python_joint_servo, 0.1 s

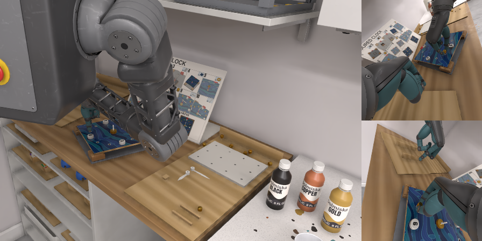R joints 22 10 -59 96 0 -71 42, 454 74 956, 0 0 -100, 94 35 0, 2, tips 15 35 124, 16 59 126, 7 44 63, -10 42 57. L joints 64 46 -85 76 111 -52 -67, 564 203 1002, 0 0 -100, -15 99 0, 0, tips 21 -44 80, 17 -47 124, 7 -44 74, -10 -40 66. Torso joints 621. Base. Camera -503 -438 1522, 88 15 -45, 20 -98 6
right.servo_j([0.392, 0.169, -1.036, 1.683, 0.000, -1.243, 0.740])
right.gripper.move(0.002)
right.move_thumb(0.015, 0.035, 0.124)
right.move_index(0.016, 0.059, 0.126)
right.move_middle(0.007, 0.044, 0.063)
right.move_ring(-0.010, 0.042, 0.057)
left.servo_j([1.122, 0.799, -1.484, 1.333, 1.931, -0.913, -1.163])
left.gripper.move(0.000)
left.move_thumb(0.021, -0.044, 0.080)
left.move_index(0.017, -0.047, 0.124)
left.move_middle(0.007, -0.044, 0.074)
left.move_ring(-0.010, -0.040, 0.066)
torso.move(0.621)
base.move(0.000, 0.000, 0.000)

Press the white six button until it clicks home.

right.servo_j([0.391, 0.169, -1.035, 1.678, 0.000, -1.237, 0.740])
right.gripper.move(0.000)
right.move_thumb(0.016, 0.044, 0.121)
right.move_index(0.018, 0.051, 0.123)
right.move_ring(-0.010, 0.042, 0.056)
left.move_index(0.017, -0.048, 0.125)
left.move_ring(-0.010, -0.040, 0.067)
